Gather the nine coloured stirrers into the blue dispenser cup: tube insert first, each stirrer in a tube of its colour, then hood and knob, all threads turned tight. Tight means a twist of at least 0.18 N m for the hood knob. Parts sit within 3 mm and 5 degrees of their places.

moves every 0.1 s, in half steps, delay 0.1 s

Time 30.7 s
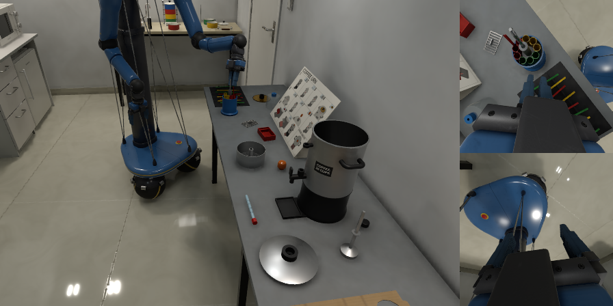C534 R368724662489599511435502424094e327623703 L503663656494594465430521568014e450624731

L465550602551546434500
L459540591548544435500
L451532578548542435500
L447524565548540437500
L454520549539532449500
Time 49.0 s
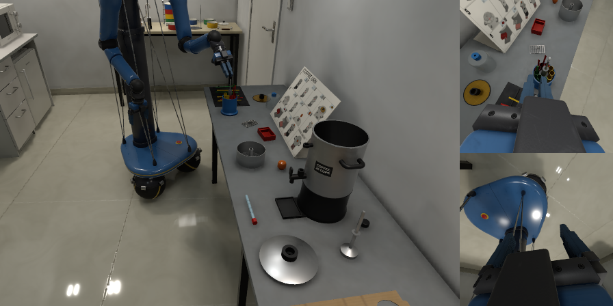C534 R368724662489599511435502424094e327623703 L499647650538570440409517462014e430633746

L465570574561542463500
L465566579562544466500
L468560584564546467500
L469552587565548469500
L472544590566548474500
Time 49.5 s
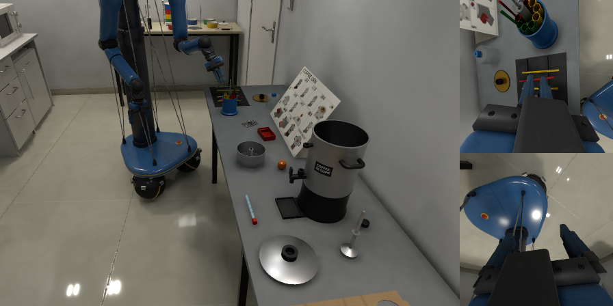C534 R368724662489599511435502424094e327623703 L490664671545583469418553522014e422634757

L474536591567548476500
L478528592568548479500
L479520595567546483500
L482512592565544486500
L484510586564542488500
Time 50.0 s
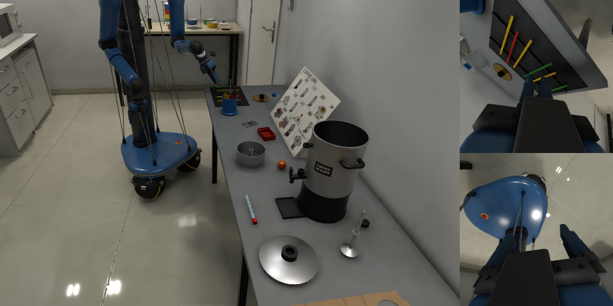C534 R368724662489599511435502424094e327623703 L483673699556583502456527586014e415634770

L488516570553534490500
L491522550539524493500
L496524528522512498500
L498524512509504499500
L499516504
